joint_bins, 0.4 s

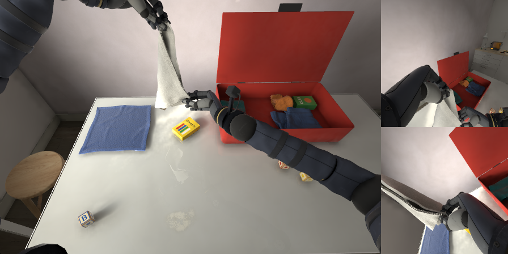R joints 52 28 -72 101 9 -27 137, 581 90 259, 12 97 -22, 99 -14 -9, 0, tips 16 43 122, 21 58 125, 5 55 124, -13 53 122, -27 55 109. L joints 80 50 -52 93 96 -56 34, 609 144 489, 2 -69 -72, -94 24 -26, 0, tips 13 -37 125, 17 -50 125, 4 -49 127, -13 -47 122, -28 -49 110. Torso joints 704. Base. Head 8 50. Camera 127 11 671, 64 9 -77, 14 -99 0

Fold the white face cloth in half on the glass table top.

139 138 120 136 140 125 121 0 128 128 128 128 128 128 128 128 128 128 128 128 128 128 128 128 131 128 132 127 126 130 0 128 128 128 128 128 128 128 128 128 128 128 128 128 128 128 128 128 128 128 128 128
